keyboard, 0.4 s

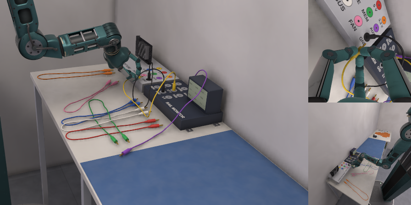R -35 609 1441, 61 73 30, 71 -34 -61, 8, tips 0 -13 152, 9 5 150, -12 7 152. Base. Camera 677, 3 45 89, 100 -6 0

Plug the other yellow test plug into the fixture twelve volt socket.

> d11 f10 s4 i1 l1 x8
